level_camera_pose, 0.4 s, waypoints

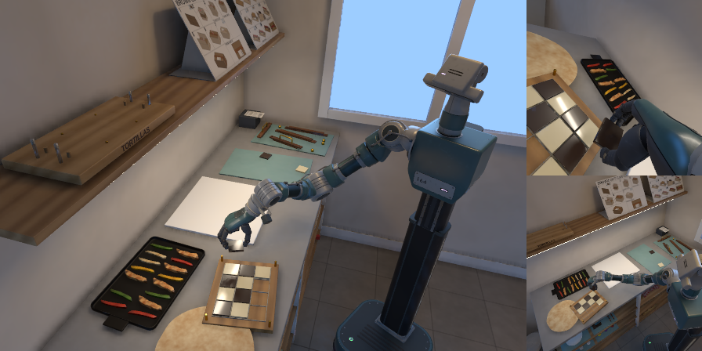R -62 883 956, 0 100 -1, -99 0 -14, 47, tips 17 16 124, 23 79 125, 6 79 125, -10 42 56, -22 42 51. Base. Camera 1009, 2 53 84, 100 -3 0
R484721489500600499401500486047t500500500i500500500m500500500r500500500l500500500 B500500500

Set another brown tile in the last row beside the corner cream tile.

R484721489500600499401500486033t501512498i500494500m500494499 B506511518
